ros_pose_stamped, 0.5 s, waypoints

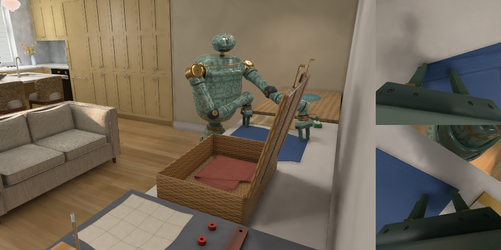R 240 109 796, -1 0 -100, -94 35 0, 55. L 674 204 797, 20 0 -98, -1 -100 0, 55. Base. Camera 1652 -1262 1405, -81 50 -30, 52 85 -1
right_pose: {position: {x: 0.2399, y: 0.1088, z: 0.7956}, orientation: {x: 0.570, y: -0.822, z: 0.000, w: 0.003}}
right_gripper: {position: 0.0548}
left_pose: {position: {x: 0.6735, y: 0.2043, z: 0.7971}, orientation: {x: 0.995, y: -0.006, z: 0.101, w: 0.000}}
left_gripper: {position: 0.0545}
base: {forward: 0.0000, left: 0.0000, turn_left: 0.000}

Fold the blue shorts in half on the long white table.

right_pose: {position: {x: 0.2400, y: 0.1091, z: 0.7914}, orientation: {x: 0.570, y: -0.822, z: 0.001, w: 0.005}}
left_pose: {position: {x: 0.6737, y: 0.2039, z: 0.7934}, orientation: {x: 0.995, y: -0.005, z: 0.101, w: 0.001}}
base: {forward: 0.0001, left: 0.0003, turn_left: -0.001}
